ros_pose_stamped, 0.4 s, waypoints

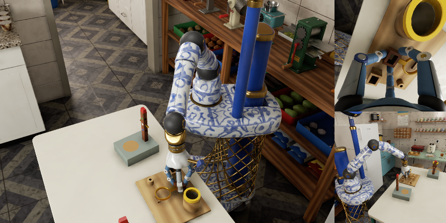R 248 545 39, -8 23 -97, 92 39 2, 36, tips 0 -17 146, 26 15 146, -27 15 146. Base. Camera 355 1331 995, -6 -79 -62, -100 8 0
pose: {position: {x: 0.2477, y: 0.5447, z: 0.0391}, orientation: {x: -0.547, y: -0.828, z: -0.075, w: 0.099}}
gripper: {position: 0.0356}
thumb: {thumb_x: 0.0000, thumb_y: -0.0173, thumb_z: 0.1458}
index: {index_x: 0.0256, index_y: 0.0145, index_z: 0.1462}
middle: {middle_x: -0.0268, middle_y: 0.0149, middle_z: 0.1462}
base: {forward: 0.0000, left: 0.0000, turn_left: 0.000}

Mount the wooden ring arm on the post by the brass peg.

pose: {position: {x: 0.2638, y: 0.5128, z: 0.1068}, orientation: {x: -0.542, y: -0.831, z: -0.072, w: 0.102}}
gripper: {position: 0.0205}
thumb: {thumb_x: 0.0000, thumb_y: -0.0142, thumb_z: 0.1447}
index: {index_x: 0.0194, index_y: 0.0117, index_z: 0.1444}
middle: {middle_x: -0.0198, middle_y: 0.0119, middle_z: 0.1442}
base: {forward: 0.0000, left: -0.0001, turn_left: 0.000}
